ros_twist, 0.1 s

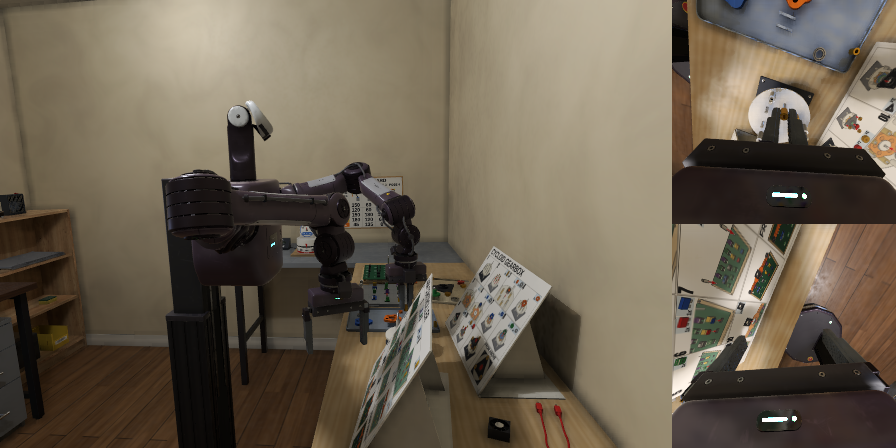R 335 -282 164, 0 0 -100, -92 -40 0, 110. L 502 61 126, 0 1 -100, 97 23 0, 11. Base. Camera 430 -1085 545, -11 98 -15, 99 11 -3

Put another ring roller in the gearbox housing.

right_twist: {linear: {x: -0.002, y: 0.003, z: 0.002}, angular: {x: 0.00, y: 0.00, z: 0.00}}
right_gripper: {position: 0.110}
left_twist: {linear: {x: 0.016, y: -0.029, z: 0.005}, angular: {x: 0.00, y: 0.00, z: 0.00}}
left_gripper: {position: 0.000}
cmd_vel: {linear: {x: 0.000, y: 0.000}, angular: {z: 0.00}}
